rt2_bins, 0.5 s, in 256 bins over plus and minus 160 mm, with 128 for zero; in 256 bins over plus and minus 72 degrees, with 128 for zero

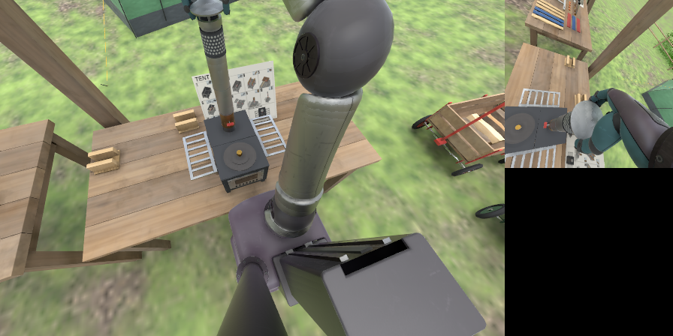R 507 69 613, -8 -12 -99, 49 86 -15, 66, tips 15 5 124, 24 88 125, 6 84 125, -10 43 56, -22 42 51. Base. Camera 1 134 802, 41 -14 -90, -32 -95 0

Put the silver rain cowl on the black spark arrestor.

0 128 128 125 128 128 128 86 127 115 129 129 137 128 128 130 128 128 128 128 128 128 128 128 128 128
